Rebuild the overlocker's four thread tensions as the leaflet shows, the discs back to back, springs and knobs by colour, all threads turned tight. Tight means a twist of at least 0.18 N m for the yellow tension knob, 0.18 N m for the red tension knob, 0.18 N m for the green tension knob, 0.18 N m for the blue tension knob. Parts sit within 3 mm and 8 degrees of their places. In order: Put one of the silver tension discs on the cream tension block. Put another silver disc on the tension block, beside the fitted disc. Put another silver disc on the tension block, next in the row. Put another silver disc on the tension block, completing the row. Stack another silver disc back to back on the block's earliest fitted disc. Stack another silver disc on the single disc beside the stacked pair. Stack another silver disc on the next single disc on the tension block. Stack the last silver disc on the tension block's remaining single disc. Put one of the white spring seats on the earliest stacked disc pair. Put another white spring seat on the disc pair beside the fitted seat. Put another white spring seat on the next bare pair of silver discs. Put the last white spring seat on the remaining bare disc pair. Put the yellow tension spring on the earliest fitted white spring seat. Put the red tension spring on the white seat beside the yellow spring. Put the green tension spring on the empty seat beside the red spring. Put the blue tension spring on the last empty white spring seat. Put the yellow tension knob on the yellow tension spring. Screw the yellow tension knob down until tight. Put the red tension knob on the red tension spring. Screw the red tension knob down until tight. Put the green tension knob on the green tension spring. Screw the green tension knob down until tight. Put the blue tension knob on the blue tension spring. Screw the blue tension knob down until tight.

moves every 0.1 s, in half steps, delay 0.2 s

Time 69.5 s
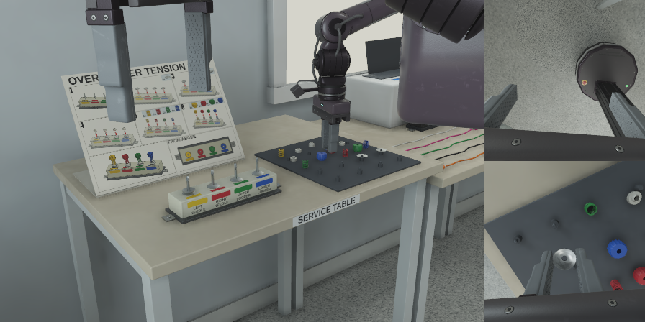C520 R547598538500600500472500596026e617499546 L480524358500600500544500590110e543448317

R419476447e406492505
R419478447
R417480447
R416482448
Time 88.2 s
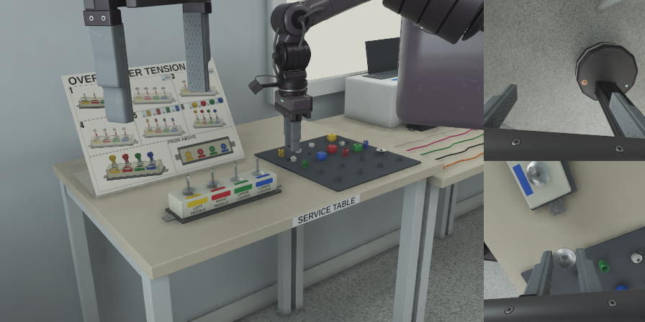C520 R523591524501600500472500596026e589496548 L480524358500600500544500590110e543448317

R415492446e402484467
R416494448e404478458
R426498455
R444504465
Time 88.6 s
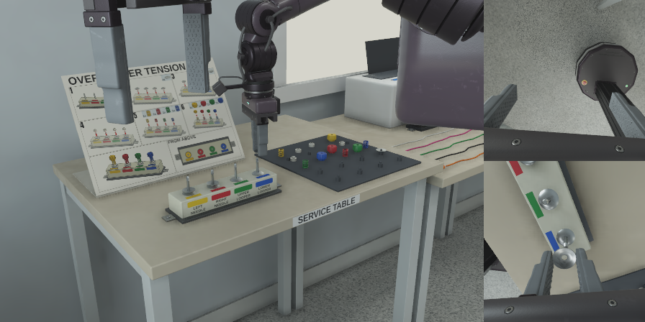C520 R503589512501600500472500596026e567493543 L480524358500600500544500590110e543448317

R466512479
R486514489
R497510497
hold
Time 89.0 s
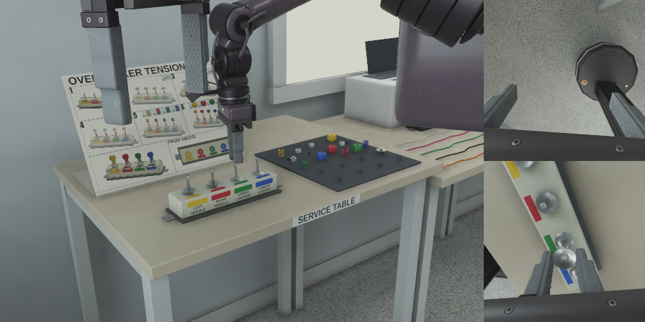C520 R492591505501600500472500596026e553493535 L480524358500600500544500590110e544449317

hold
hold
hold
hold
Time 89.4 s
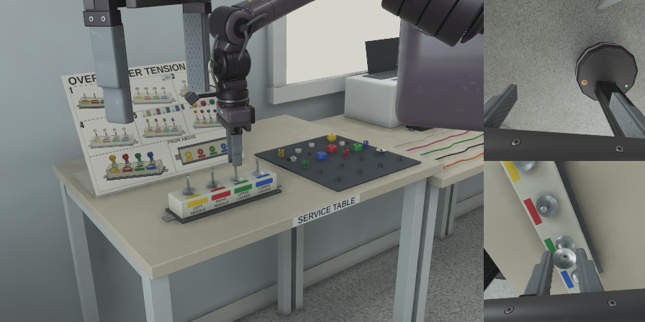C520 R491592504500600500472500596026e552494535 L480524358500600500544500590110e544449317

R505498503
hold
hold
hold
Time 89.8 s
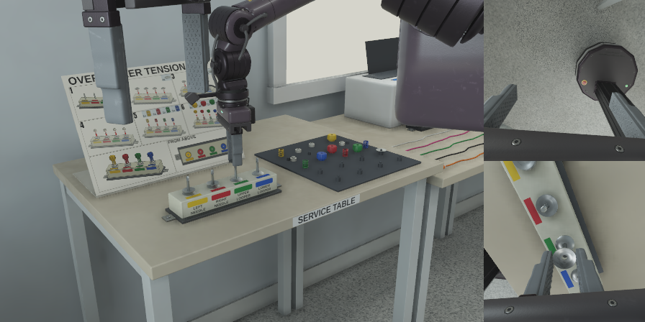C520 R492592505500600500472500596026e553494535 L480524358500600500544500590110e544449317

R502500501
R502502501
R502504501
R502506499
R502508499
R502510501
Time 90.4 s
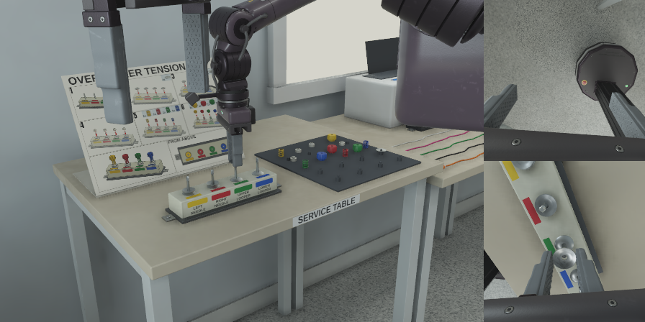C520 R492593505500600500472500596026e553494535 L480524358500600500544500590110e544449317

R504510501
R504508501
R502506501
hold
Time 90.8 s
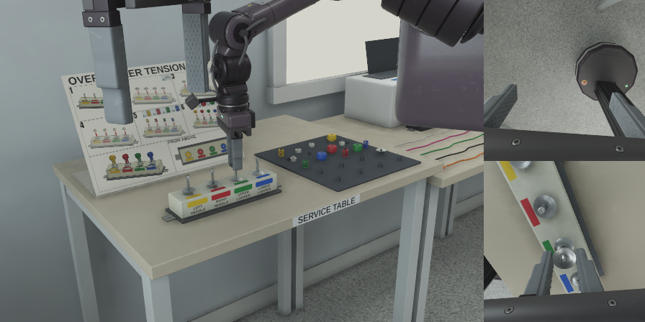C520 R492595505500600500472500596026e552496535 L480524358500600500544500590110e544449317

R502500499
hold
hold
R502500501
R502504501
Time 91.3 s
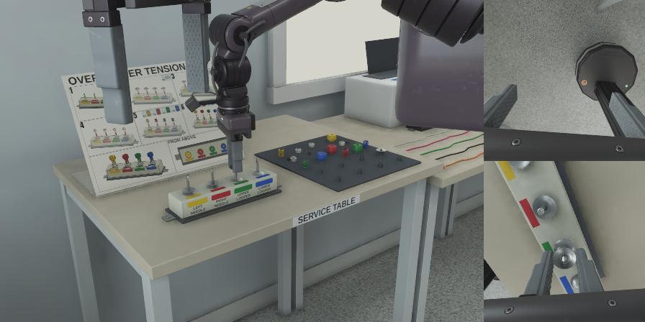C520 R492596505500600500472500596026e552496535 L480524358500600500544500590110e544449317

R504508501
R504510501
R502510501
R502510499
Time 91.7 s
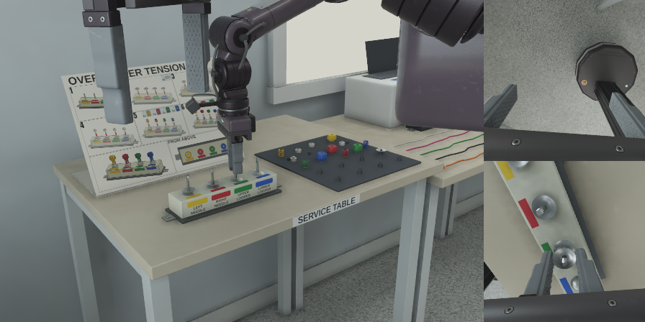C520 R492597505500600500472500596026e552497535 L480524358500600500544500590110e544449317

R502510499
R502510501
R502510501
R504510501
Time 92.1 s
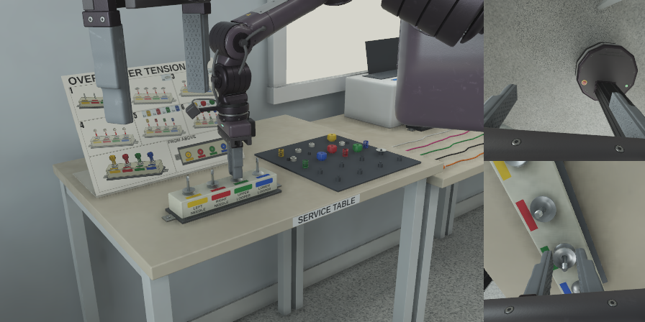C520 R492600505500600500472500596026e551498534 L480524358500600500544500590110e544449317

hold
hold
hold
R502500501500500500514
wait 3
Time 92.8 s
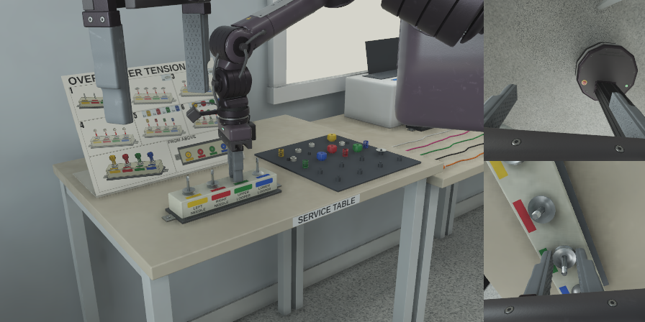C520 R492602505500600500472500596026e551499534 L480524358500600500544500590110e544449317

R502498499
hold
R502488499
R502468501
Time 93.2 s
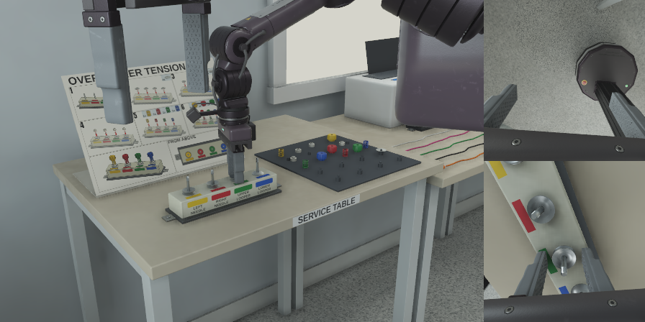C520 R492602505500600500472500596040e551499534 L480524358500600500544500590110e544449317

R512452507e513470509
R530444518
R551454531
R576478544
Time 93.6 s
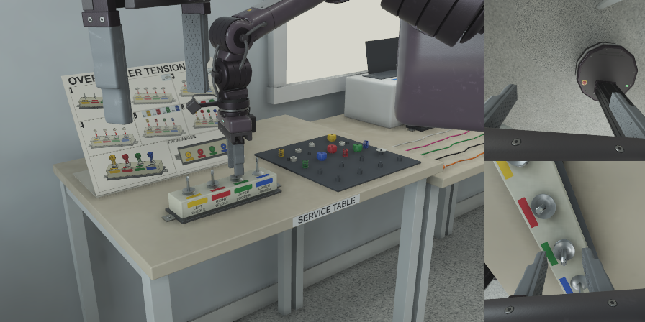C520 R492596505500600500472500596040e553496535 L480524358500600500544500590110e544448317

R588494555
R590502557
R589506555
R589510553e594502520
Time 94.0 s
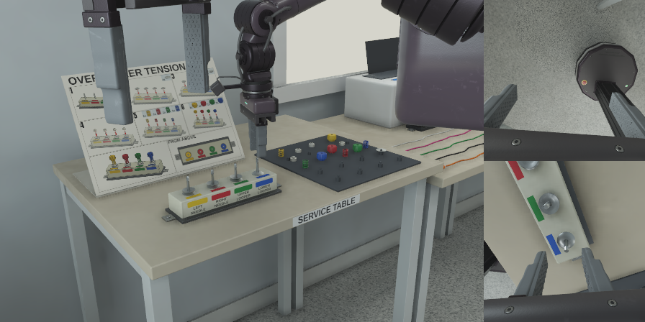C520 R507590514500600500472500596040e569493543 L480524358500600500544500590110e544448317

R589512553e591504512
R587512553
R589512553
R589514553
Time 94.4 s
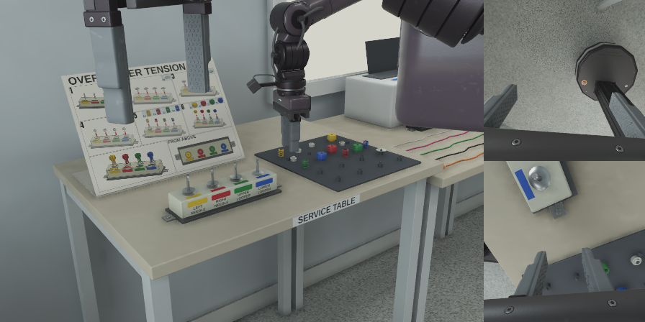C520 R526592527500600500472500596040e591494548 L480524358500600500544500590110e544448317

R588514555
R589514553
R589512553
R586512551
